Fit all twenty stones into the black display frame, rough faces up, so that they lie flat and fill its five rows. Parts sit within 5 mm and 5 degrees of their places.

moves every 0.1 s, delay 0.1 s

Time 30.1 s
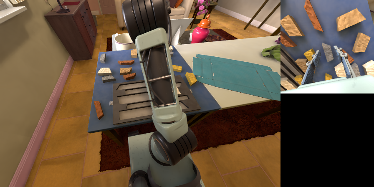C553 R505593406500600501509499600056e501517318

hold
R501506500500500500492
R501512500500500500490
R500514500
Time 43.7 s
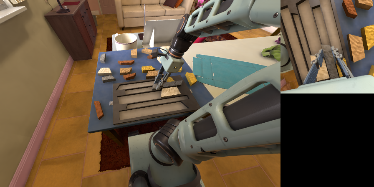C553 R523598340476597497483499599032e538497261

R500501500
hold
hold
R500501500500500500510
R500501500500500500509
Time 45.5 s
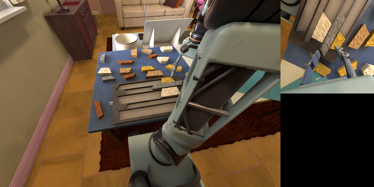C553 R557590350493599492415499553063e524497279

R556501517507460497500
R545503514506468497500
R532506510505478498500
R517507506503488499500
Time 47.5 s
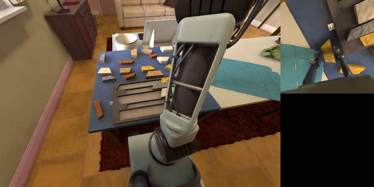C553 R581600358500600500400500495040e523502298

hold
hold
hold
hold
R500492500
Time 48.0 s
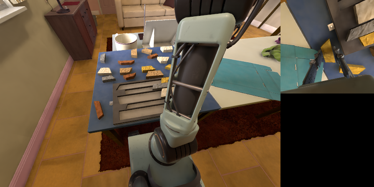C553 R581600358500600500400500495039e523502298

R498482500500501500500
R490472499501506500500
R479467498500512499500
R462476495500521500500
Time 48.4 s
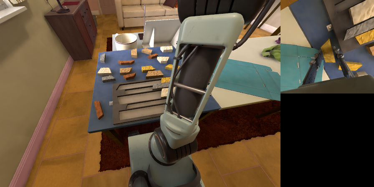C553 R579594357500600501400500499039e523501293

R447489493500530500500
R441496492500533500500
R440499492500534501500
R441500492500535502500
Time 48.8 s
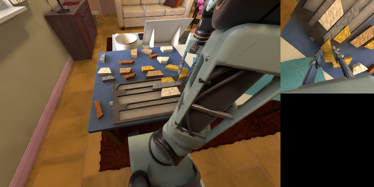C553 R559587355502600501408501538039e527497275

R440499492500535502500
R440499492500535501500
R440500492500535501500
R443501492500533501500
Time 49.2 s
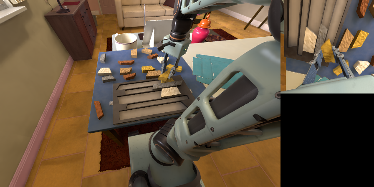C553 R532587352501600501439500580039e533496266

R450502493500529501500
R465507496500521501500
R479512498500513501500
R491510499500506501500
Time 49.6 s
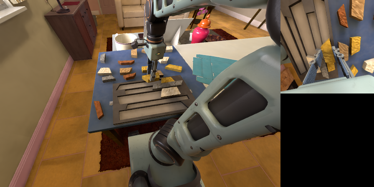C553 R511589349501600500477500597039e531496267

R497506500
hold
R501500500
hold
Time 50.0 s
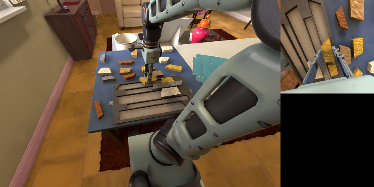C553 R508592349500600500482500598039e529496268

hold
R501503500
R502507500
R502508500
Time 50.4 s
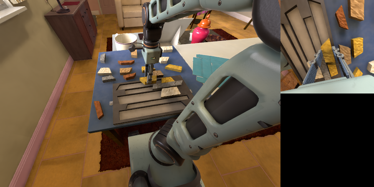C553 R509593349500600500482500598039e529496268

R502507500
R502506500
R501505500
R501504500501501500500
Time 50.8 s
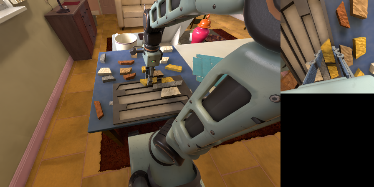C553 R510597349500600500482500598039e528496269

hold
R500500500
hold
hold
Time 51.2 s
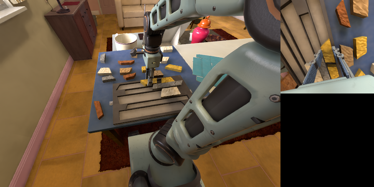C553 R510598349500600501483499599039e528496269

hold
R500500500500499500510
R500500500500499500509
hold
hold
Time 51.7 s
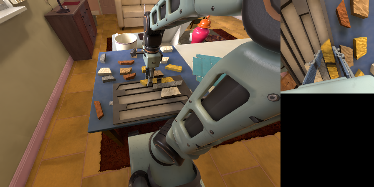C553 R510598349500600501482499598046e528496269

hold
hold
R501491501
R502482506
R505482522500498500500
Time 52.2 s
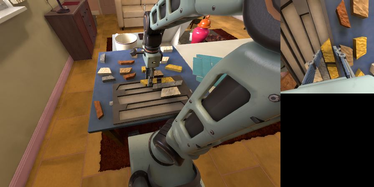C553 R510596349500600501482499598049e529496268

R508488539500496500500
R511495552499494500500
R513499557500493500500e459512551
R514501560501493499500e464518554
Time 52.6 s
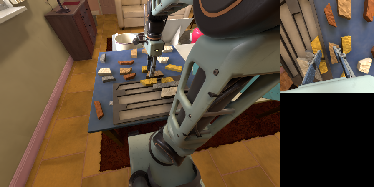C553 R513590364500600500477500597049e519497280

R513501560501493499500
R514501560501493500500
R514501560501493501500
R514501560501493500500
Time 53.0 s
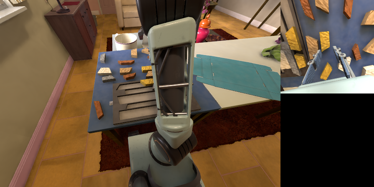C553 R519590391500600500466500594049e507507305

R513501559501493500500
R512501555501494500500
R511501547502495500500
R508504535502496501500
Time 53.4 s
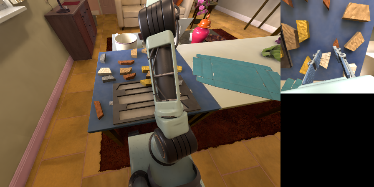C553 R525591416500600499457501590049e510525330

R505506522501497501500
R502505511
R500504503
hold
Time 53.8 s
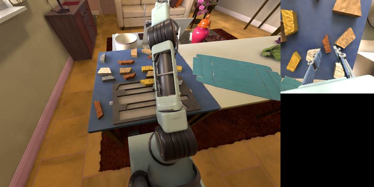C553 R528593427500600500452500588049e517538341

hold
hold
R500507500501501500491
R500514500501501500489
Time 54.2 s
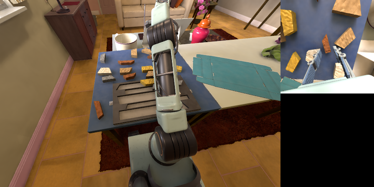C553 R528593427500600501452499588049e517537340

R500515500
R501512500500500499491
R500509500
R500506500
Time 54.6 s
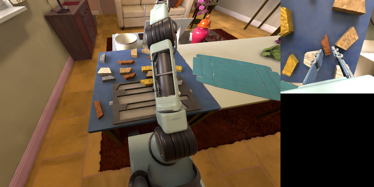C553 R528599427500600501453499588033e515536339

hold
hold
R500500500500500500480
hold
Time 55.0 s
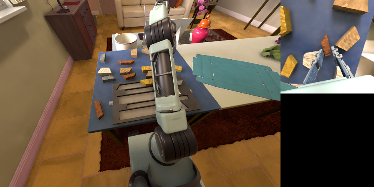C553 R528601427501600501453499588033e514536339

hold
hold
hold
hold
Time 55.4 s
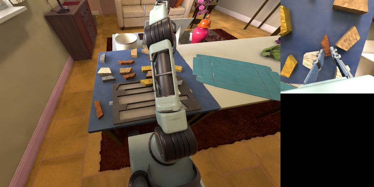C553 R528601427501600501453499588026e514536340

hold
hold
R500490500
R500480498
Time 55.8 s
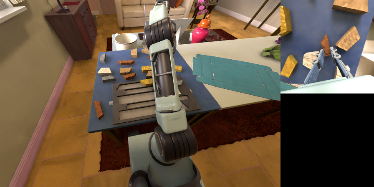C553 R528600427501600501453499588025e514536339

R504472487500501500500
R508470475500502500500
R512477460500504501500
R515490448499505500500
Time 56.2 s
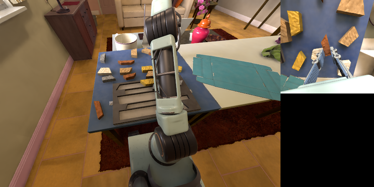C553 R531589419500600502455499589025e514529334

R517498442499505500500e493459450
R518499438499505500500
R518499437499505500500
R519499436498506500500
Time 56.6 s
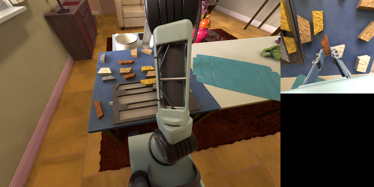C553 R538588393500600502462498593025e512510312

R519499437498506500500
R519499438499505500500
R518498437499505500500
R519498437498506500500
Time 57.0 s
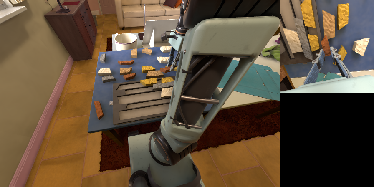C553 R546588365500600502470498595025e521499286

R518499439498506500500
R518499439499505500500
R518500441499505500500
R517501446499505500500
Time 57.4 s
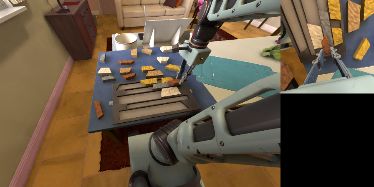C553 R554588338500600502477498597025e536497257

R512506460498504500500
R508512475498503499500e506506480
R504512489
R502507496
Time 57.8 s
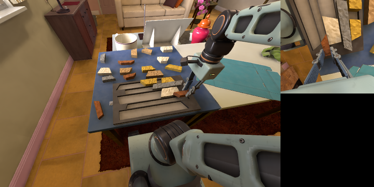C553 R558593323500600501482499598025e543502239

hold
R501500500
hold
R500500500
hold
R501502500
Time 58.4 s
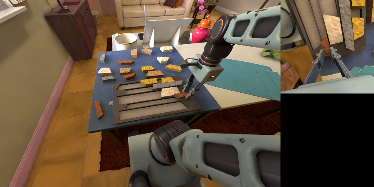C553 R559594323500600500482500598025e543502239

R502505500
R502507500501500500500
R502507500
R502506500
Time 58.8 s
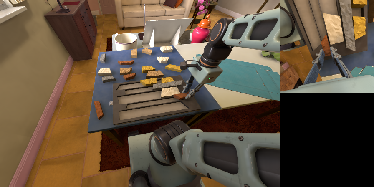C553 R559596323500600501482499598025e543501240

R501506500
R501504500
R501503500
hold
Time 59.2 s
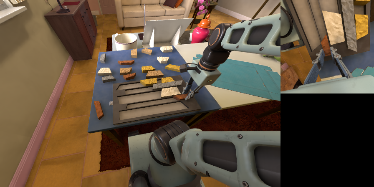C553 R560599323500600501482499598025e542501241

hold
R500501500500500500510
R500501500500500500509
hold
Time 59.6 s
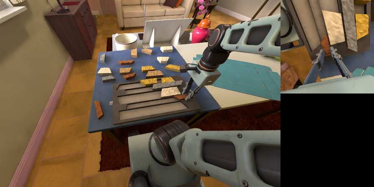C553 R560599323501600501482499598027e542501241

hold
hold
hold
R499488502500500500535
R496478506500498500500
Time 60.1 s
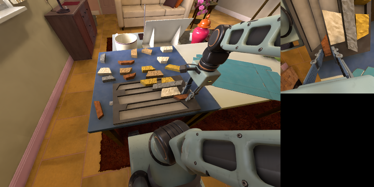C553 R560599323500600501482499598034e542501241

R486480520500492499500
R476487536500486499500
R467494547500482499500
R464498551500480499500
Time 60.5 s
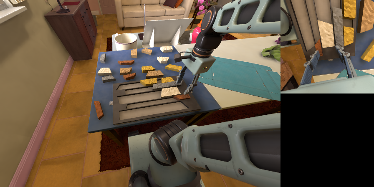C553 R552591334502600501468499595070e541499247

R463500553501480499500
R463501554501480499500
R464501553502480499500
R463501555502479499500
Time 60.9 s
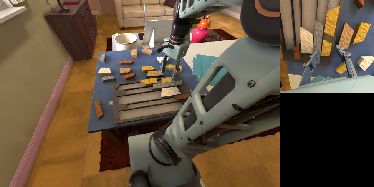C553 R536591358504600502440501580069e529496270

R463500554502479500500
R462501555502479500500e465514544
R464501553502480500500
R463501555503479500500
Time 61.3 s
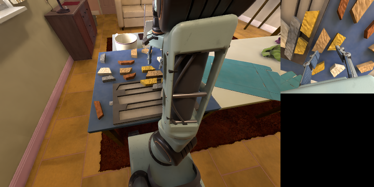C553 R519591381504600504418501558069e513500291

R464501554503479500500
R463500554503479500500
R464500554502480500500
R465501554502480500500
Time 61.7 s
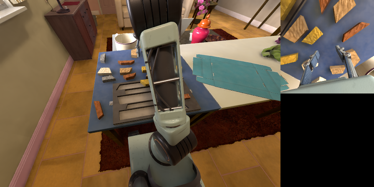C553 R503590405503600508404500529069e503511310

R466501551503481500500
R469500546503482501500
R476500537502486501500
R485501526502491501500
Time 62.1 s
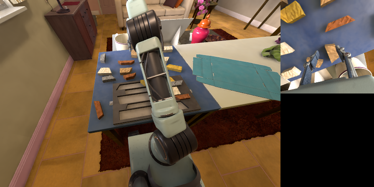C553 R488591426500599510400500500069e500530331

R492502514502495501500
R498503505
R500502501
hold
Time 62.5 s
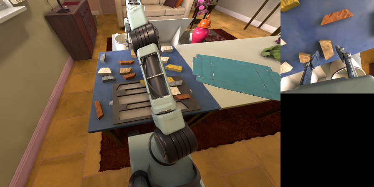C553 R485592432499599512400500494069e501540339

hold
R500507500500500500492
R500514501500500500490
R500516501
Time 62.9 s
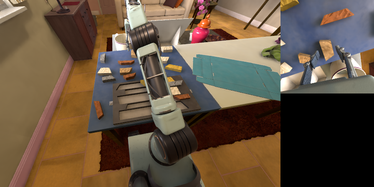C553 R485594432499599512400500494065e500539338

R501513501500501500494
R501509501
R500506501
hold
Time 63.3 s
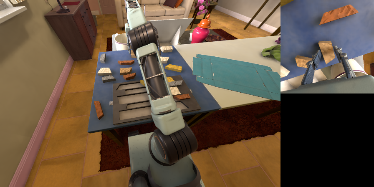C553 R485599432499599512400500495055e500539338

hold
R500500500500500500480
hold
hold
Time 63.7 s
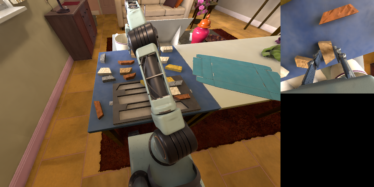C553 R485600432499599512400500495047e500539338

hold
hold
hold
hold
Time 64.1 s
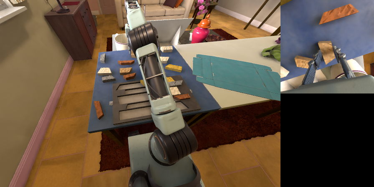C553 R485600432499599512400500495047e500539338

hold
R500490500
R501480498
R506471488500504500500
R511469477500508500500
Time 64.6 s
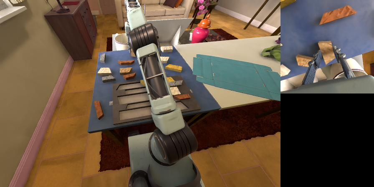C553 R485596432499599511400500495047e500539338

R516477465501511499500
R520490458500514499500e495453453
R522496452499516500500e499459452
R525498447499518500500
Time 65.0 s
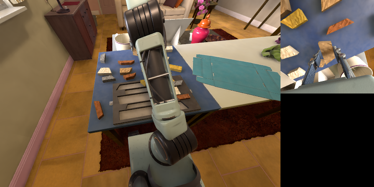C553 R492587418501599512401500511047e499521322

R527499442499519499500
R527499441499519499500
R527499442499520500500
R528498441499520500500
